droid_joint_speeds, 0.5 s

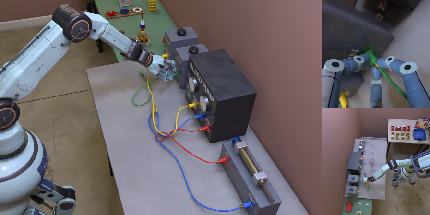R joints -33 46 87 -101 21 -64, 633 344 909, 72 11 -69, -68 -11 -73, 9, tips 0 -21 147, 8 5 144, -7 4 144. Torso joints 278. Base. Camera 363 -894 1931, 13 70 -70, 99 -17 1

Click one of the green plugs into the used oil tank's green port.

[-0.01, -0.02, 0.05, -0.06, 0.01, 0.07, 0.85, 0.000, 0.002, 0.000, 0.063, 0.046, 0.041, -0.066, 0.044, 0.040, 0.000, 0.000, 0.000, 0.000]
